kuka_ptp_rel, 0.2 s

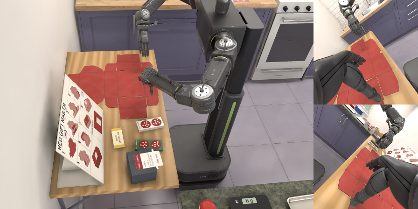R joints 71 70 -90 118 115 -47 -60, 390 -174 95, 0 14 -99, 0 99 14, 81, tips 13 -10 103, 18 89 104, 3 90 105, -11 90 102, -24 88 86. L joints 78 64 -93 117 108 -50 -37, 405 150 111, -12 -5 -99, -16 99 -4, 81, tips 13 10 103, 18 -89 104, 3 -90 105, -11 -90 102, -24 -88 86. Torso joints 820. Base. Camera 564 1305 1200, -12 -68 -72, -99 12 5

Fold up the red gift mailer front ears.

R: PTP_REL {A1 -0.01, A2 -0.04, A3 0.01, A4 -0.07, A5 0.04, A6 -0.02, A7 -0.04}
L: PTP_REL {A1 -2.90, A2 2.56, A3 1.00, A4 0.77, A5 2.07, A6 1.43, A7 -8.92}
